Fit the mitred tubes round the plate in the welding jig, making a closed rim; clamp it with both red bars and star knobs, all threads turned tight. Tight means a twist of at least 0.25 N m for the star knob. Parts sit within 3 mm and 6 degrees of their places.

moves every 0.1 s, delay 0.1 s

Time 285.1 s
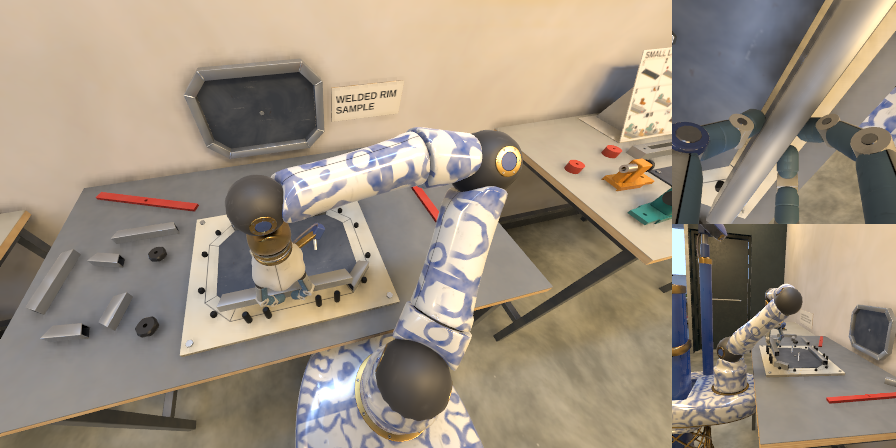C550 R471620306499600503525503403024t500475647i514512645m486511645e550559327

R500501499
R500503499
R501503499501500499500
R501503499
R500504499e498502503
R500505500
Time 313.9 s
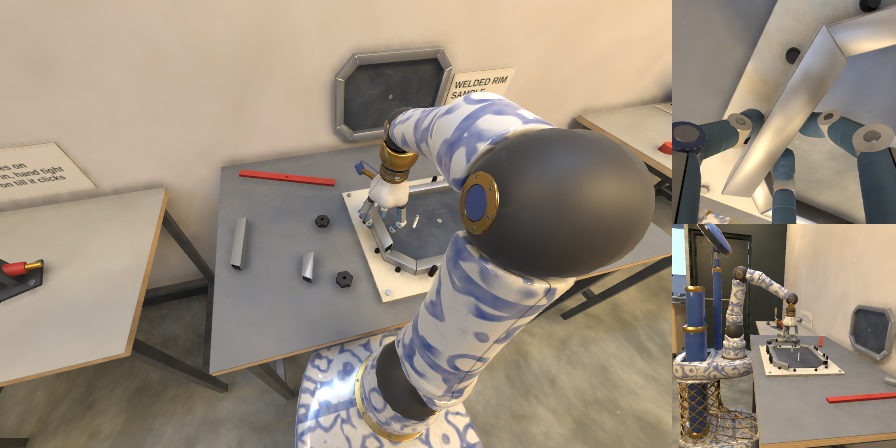C550 R523625354496600498597504525029t500474647i518510646m482511645e530531280

R501505500
R501505501
R502504501
R503504501
R503504500e500500502
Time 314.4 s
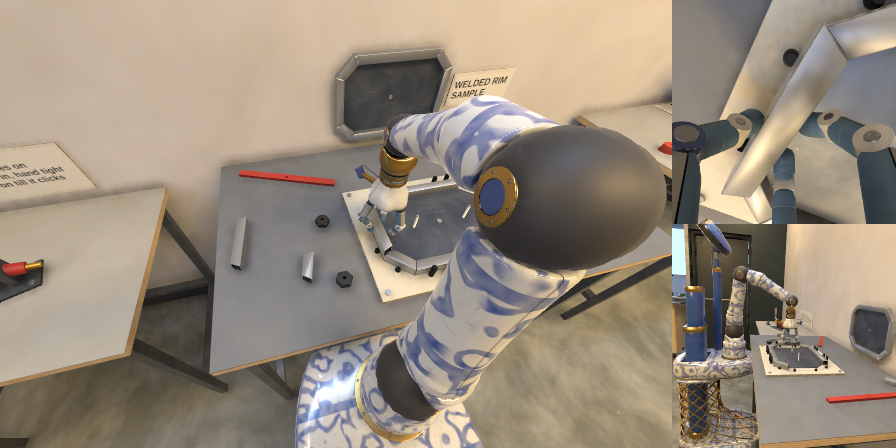C550 R523628354496600498597505524029t500474647i518510646m482511645e533531281

R502505500
R501505500
R501505500
R500505500
R500504500
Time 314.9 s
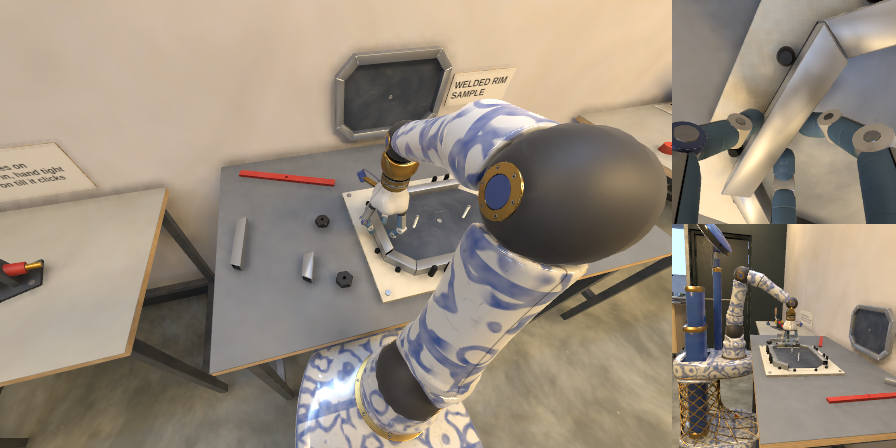C550 R524630354496600498597504524029t500474647i518510646m482511645e534532282

R500504500
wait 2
Rt500508497i499496499m501496499
R500500500t500503499i500498500m500498500
Rt500499500i501500500m499500500
R500499500t500499500i502500500m498500500
R500494500t500498500i502501500m498501500
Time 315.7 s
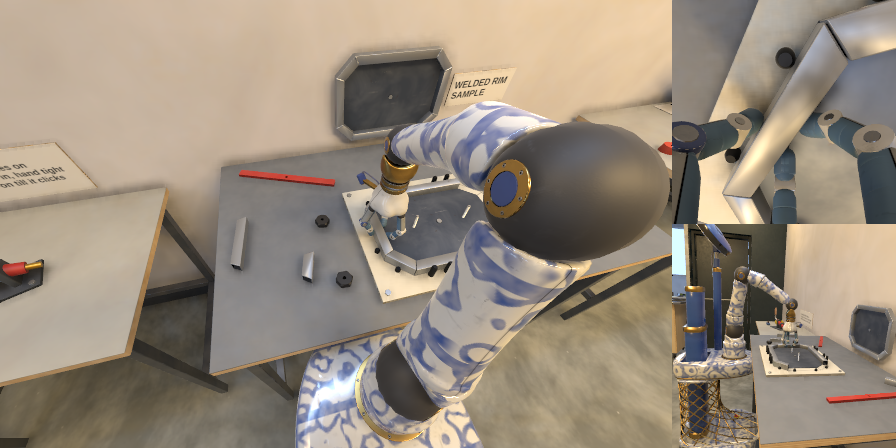C550 R524632354496600499597504524030t500473647i518511646m482511645e536532283

R499488500t500498500i503501500m497501500
R493477499t500495499i507503500m494503500
R484470499t500492500i511506501m490505501
R466473498500501500500m491505501
R449482497500502500500t500496500
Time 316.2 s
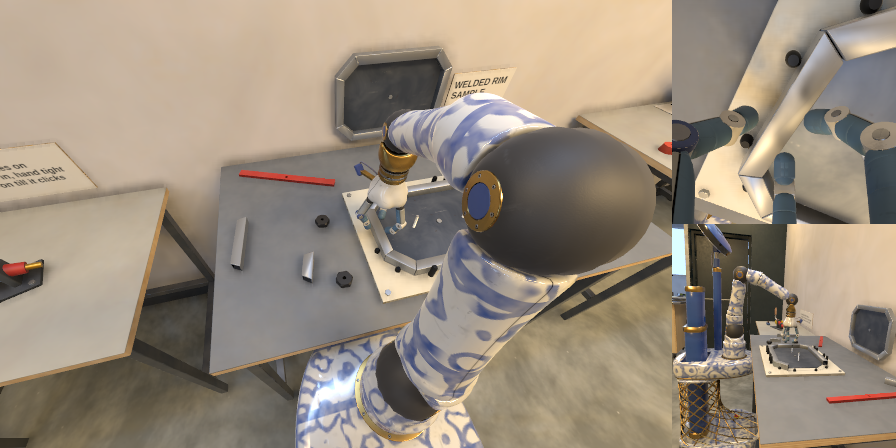C550 R522625354496600499597504524040t500469647i522513646m477514646e529531279

R440491496500502500500m497502500
R437495495500502500500i502501500m498501500e510502513
R438498495500502500500e517505524
R437500496500502500500i501500500e515508534
R437500496500502500500e507510540
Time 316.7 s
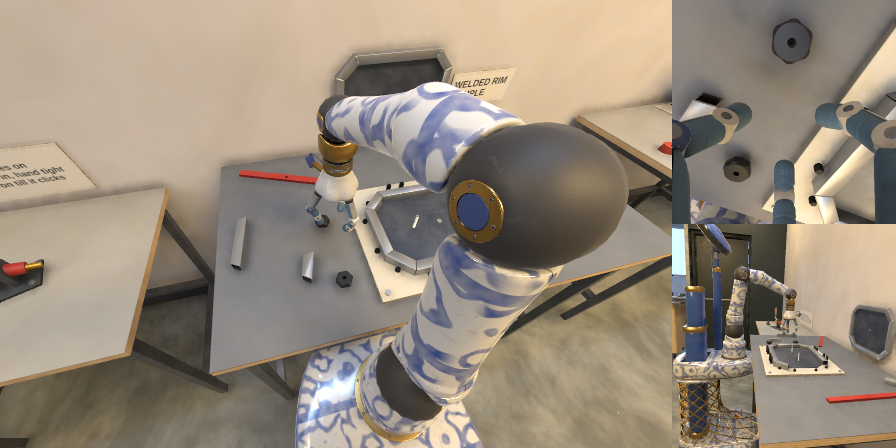C550 R491618352498600499598503520056t500464647i531518647m469518646e529531283

R437501496500502500500e496512542
R437501496500503501500e486514541
R437502496501503501500e477516538
R438505495501502500500e474521541
R440509495500501500500e477533554
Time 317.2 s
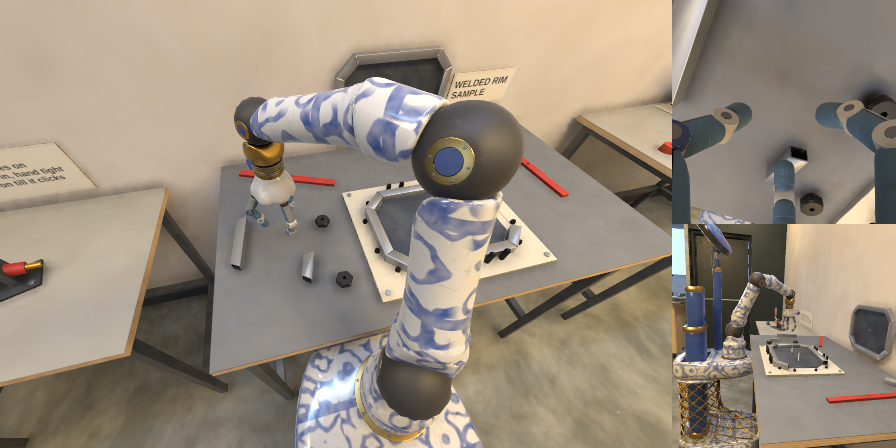C550 R458618349499600499599501516056t500464647i531518647m469518646e525538305

R454512496500501500500e488545562
R471512496e498563569
R486506500501501501500e503556553
Re503530526
hold
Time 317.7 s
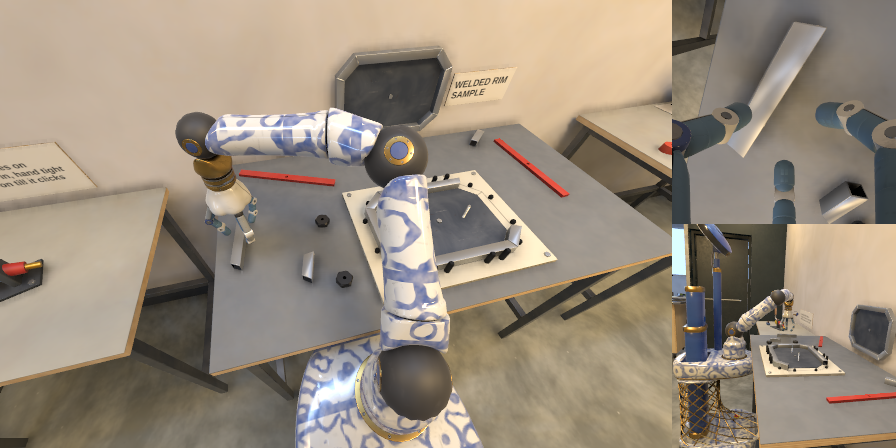C550 R438623347500600499599501514056t500464647i531518647m469518646e519563334

hold
hold
hold
hold
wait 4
Re501505503
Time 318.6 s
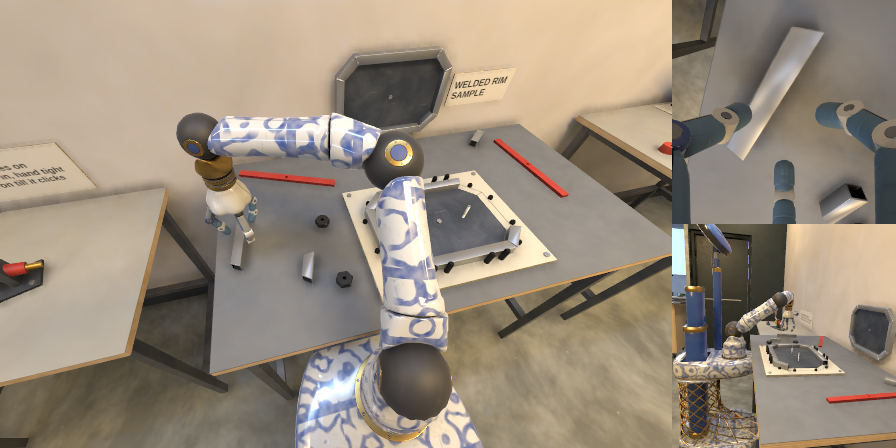C550 R438623348499600500599501514056t500464647i531518647m469518646e519565336

hold
hold
R500500500
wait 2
R499503501500501501500t500503500i497499500m502499500e501505503
Rt500509500i492496500m507496500e501505504
